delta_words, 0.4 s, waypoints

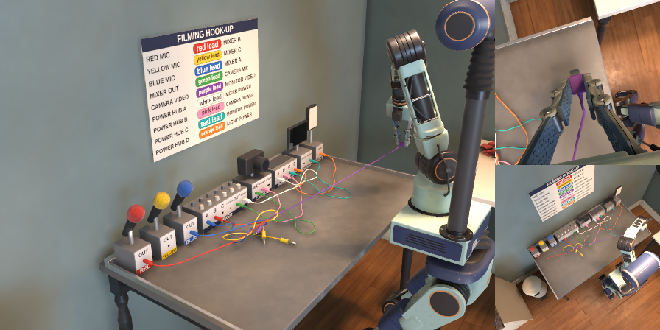R 580 665 1805, 20 93 30, 80 2 -60, 20. Base. Camera 899, -1 39 92, 100 3 0

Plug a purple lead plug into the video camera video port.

R right 9 up 3 away 6 tipaway 0 close 20 B500500500
